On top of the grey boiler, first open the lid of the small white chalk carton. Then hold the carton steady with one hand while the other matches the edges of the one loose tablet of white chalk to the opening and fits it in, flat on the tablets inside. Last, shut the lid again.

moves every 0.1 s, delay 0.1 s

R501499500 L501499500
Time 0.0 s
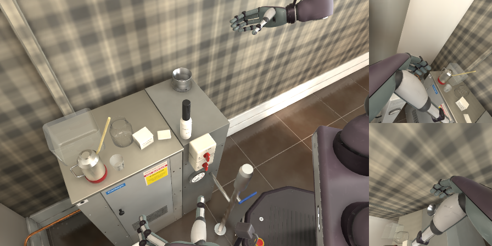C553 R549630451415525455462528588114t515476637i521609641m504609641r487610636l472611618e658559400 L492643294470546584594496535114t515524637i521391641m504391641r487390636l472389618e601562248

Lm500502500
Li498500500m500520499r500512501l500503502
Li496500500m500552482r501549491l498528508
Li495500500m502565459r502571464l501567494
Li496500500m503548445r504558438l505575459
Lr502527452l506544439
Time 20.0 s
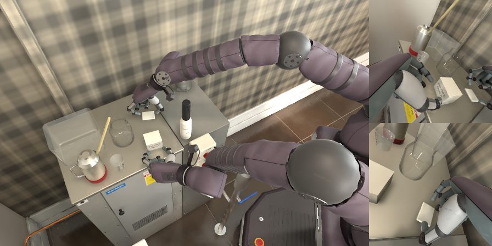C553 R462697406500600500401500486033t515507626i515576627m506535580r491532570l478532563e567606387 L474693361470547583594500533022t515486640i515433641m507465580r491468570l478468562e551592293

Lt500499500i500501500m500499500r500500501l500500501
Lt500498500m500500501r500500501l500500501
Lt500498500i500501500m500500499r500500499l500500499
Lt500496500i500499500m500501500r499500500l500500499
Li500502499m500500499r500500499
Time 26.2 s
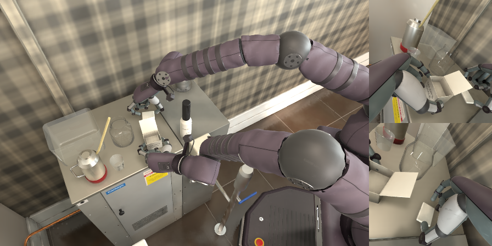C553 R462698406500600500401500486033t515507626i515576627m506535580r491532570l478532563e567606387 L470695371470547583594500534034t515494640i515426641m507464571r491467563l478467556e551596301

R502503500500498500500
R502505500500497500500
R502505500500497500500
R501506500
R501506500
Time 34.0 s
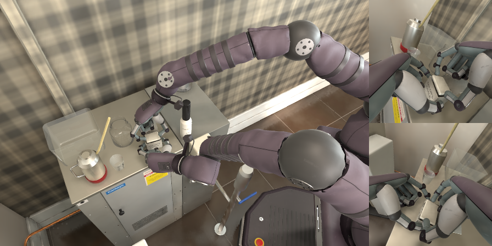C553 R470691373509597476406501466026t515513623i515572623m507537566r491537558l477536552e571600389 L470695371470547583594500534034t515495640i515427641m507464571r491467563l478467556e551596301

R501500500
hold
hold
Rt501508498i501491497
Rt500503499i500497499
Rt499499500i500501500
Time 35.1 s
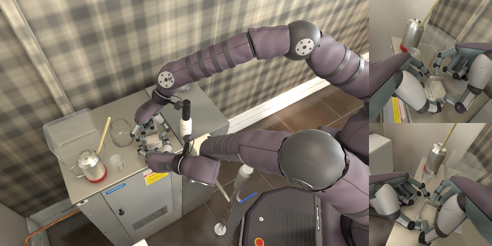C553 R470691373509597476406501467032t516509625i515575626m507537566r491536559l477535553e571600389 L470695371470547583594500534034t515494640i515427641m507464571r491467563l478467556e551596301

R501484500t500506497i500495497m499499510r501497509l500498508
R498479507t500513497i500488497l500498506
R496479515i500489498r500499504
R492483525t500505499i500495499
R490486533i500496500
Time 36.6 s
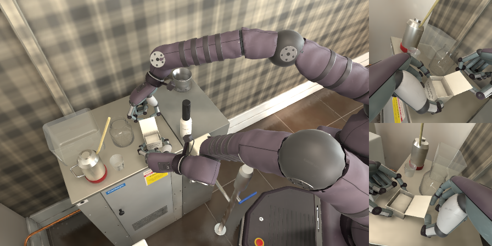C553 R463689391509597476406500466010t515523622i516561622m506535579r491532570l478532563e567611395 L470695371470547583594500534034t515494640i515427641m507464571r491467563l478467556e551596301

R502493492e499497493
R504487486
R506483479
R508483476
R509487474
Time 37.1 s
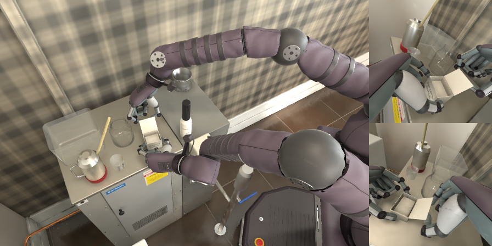C553 R464686387509597476406500466011t515523622i516561623m506535580r491532571l478532563e568607393 L470695371470547583594500534034t515494640i515427641m507464571r491467563l478467556e551596301

R510492473
R511499473
R511505474
R510511476
R508514480500499500500
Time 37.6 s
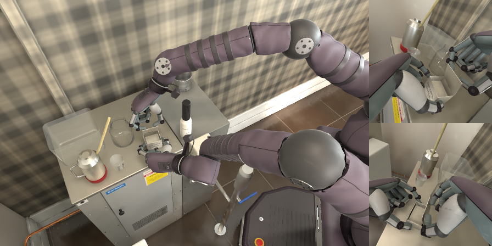C553 R468684377509597476406500466011t515523622i516561623m506535580r491532571l478532563e571599389 L470695371470547583594500534034t515494640i515427641m507464571r491467563l478467556e551596301

R505515486
R504513490
R502510495
R502507497
R501504499
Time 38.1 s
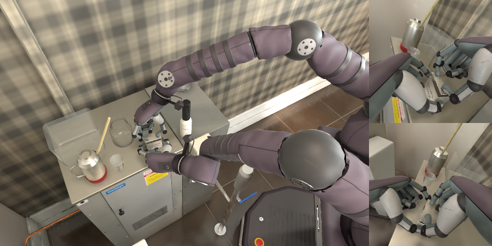C553 R470690371509597476406500465011t515523622i516561622m506535580r491532571l478532563e571599388 L470695371470547583594500534034t515494640i515427641m507464571r491467563l478467556e551596301

R501503500
R501502500
R501502500
hold
R501501499
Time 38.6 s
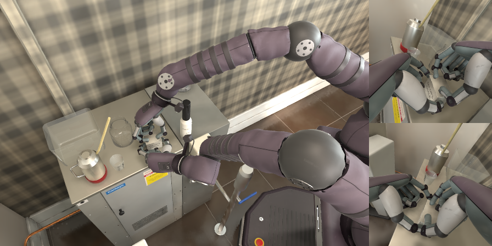C553 R470692371509597476406500465011t515523622i516561623m506535580r491532571l478532563e571600388 L470695371470547583594500534034t515494640i515427641m507464571r491467563l478467556e551596301

hold
hold
hold
R501489500 Lt500497500i500504500
R501476500t500493500i499506500 Lt500499500i500501500
R501458500t500485506i499518509 Lt500501500i500499500
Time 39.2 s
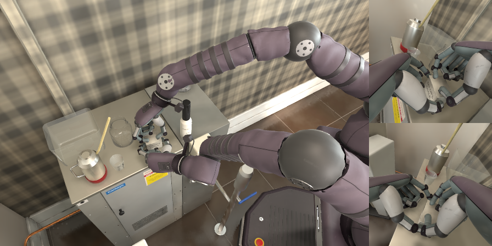C553 R470691371509597476406500465011t515522621i516562623m506535580r491532571l478532563e571600388 L470695371470547583594500534034t515495640i515427641m507464571r491467563l478467556e551596301

R501446500t500481515i497524518 Lt500503500i500497500
R502441500t501483516i500518515 Lt500505500i500495500
R502442500 Lt500509500i500489500m500501504r500501503l500501503
R502452499t500496503 Lt500504500i500491500m500501506r500501505l500501505
R501463500t501498501 L501497500m500501506r500501506l500501505
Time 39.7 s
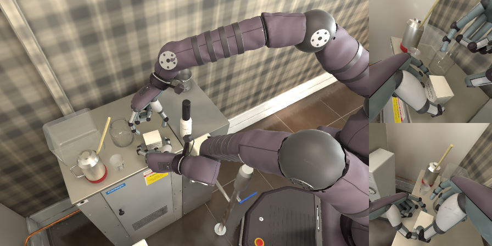C553 R470669371509597476406500465048t516499639i515587640m506535580r491532571l478532563e576592386 L470695371470547583594500534046t515502640i515417641m507465574r491467564l478467558e551596301

R501478499 L501489500i500499500m500500504l500501503
R501488499t499498500 L501479499t500499500r500500502
L502470497m500500502r500500501l500500501
L503465493m500500501l500500501
L507462484
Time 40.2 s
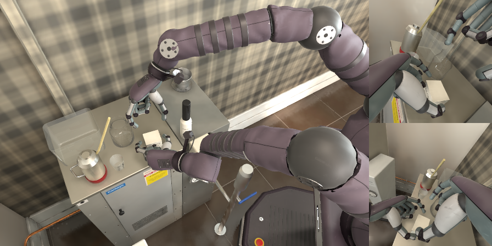C553 R470662371509597476406500465049t516497639i515587640m506535580r491532571l478532563e577589386 L470688370470547583594500534046t515502640i515415641m507465580r491468570l478468562e553592299

L511461473
L514461466
L514463464
L512469470
L510477476
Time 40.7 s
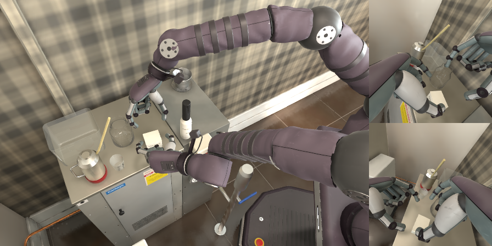C553 R470662371509597476406500465049t515497639i515587640m506535580r491532571l478532563e577589386 L474673359469547583594501534046t515502640i515415641m507465580r491468570l478468563e561579289

L506486486
hold
hold
hold
hold
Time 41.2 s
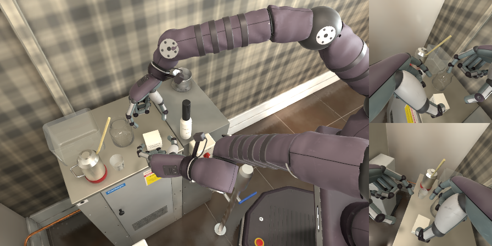C553 R470662371509597476406500465049t515497639i515587640m506535580r491532571l478532563e577589386 L476668354470547583594500534046t515502640i515415641m507465580r491468570l478468563e565575283

R501499500
hold
hold
hold
hold
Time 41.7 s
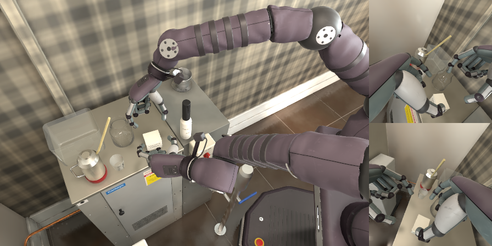C553 R470662371509597476406500465049t515497639i515587640m506535580r491532571l478532563e577589386 L476668354470547583594500534046t515502640i515415641m507465580r491468570l478468563e565575283

hold
hold
hold
hold
hold
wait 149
done
